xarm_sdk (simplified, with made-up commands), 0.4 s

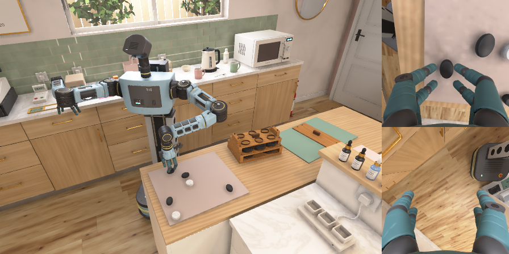R 78 -592 181, 0 0 -100, 0 100 0, 112, tips 19 -66 131, 19 66 131, -19 66 131, -19 -66 131. L 395 195 50, 0 0 -100, 76 65 0, 31, tips 19 23 131, 19 -24 131, -19 -23 131, -19 23 131. Base. Camera 1306 503 916, -83 -16 -54, -17 99 -4
right.set_servo_cartesian([78.2, -592.0, 181.0, 179.9, -0.1, -180.0])
right.set_gripper_position(850)
right.move_thumb(18.6, -65.8, 131.2)
right.move_index(18.6, 65.7, 131.2)
right.move_middle(-18.6, 65.7, 131.2)
right.move_ring(-18.6, -65.7, 131.2)
left.set_servo_cartesian([395.3, 195.1, 49.5, -179.9, -0.2, 130.8])
left.set_gripper_position(233)
left.move_thumb(18.6, 23.2, 131.2)
left.move_index(18.6, -23.6, 130.7)
left.move_middle(-18.6, -23.3, 130.7)
left.move_ring(-18.6, 23.3, 130.7)
base.move(0.0, 0.0, 0.0)

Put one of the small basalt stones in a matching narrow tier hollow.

right.set_servo_cartesian([78.6, -592.1, 180.9, 179.9, -0.1, -180.0])
left.set_servo_cartesian([396.6, 196.1, 24.1, -180.0, -0.1, 130.8])
left.set_gripper_position(235)
left.move_index(18.6, -23.7, 130.7)
left.move_ring(-18.6, 22.8, 130.6)
